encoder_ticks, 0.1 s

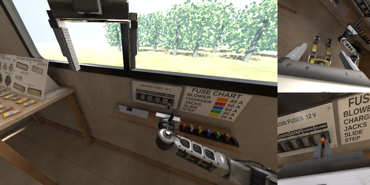R joints 27 35 -56 114 -48 -86 82, 518 -231 122, 89 -45 0, -45 -89 0, 8. L joints 151 15 -110 85 -32 97 -118, 340 36 412, 0 0 -100, 0 -100 0, 110. Torso joints 302. Base. Camera 129 -11 459, 85 -11 -51, -12 -99 0
2355,2445,1413,3346,1507,1068,2978,8,3768,2221,791,3012,1679,3152,706,110,302,0,0,2048

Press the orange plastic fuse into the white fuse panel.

2365,2446,1422,3324,1520,1088,2983,0,3766,2220,790,3010,1678,3152,705,110,302,0,0,2048
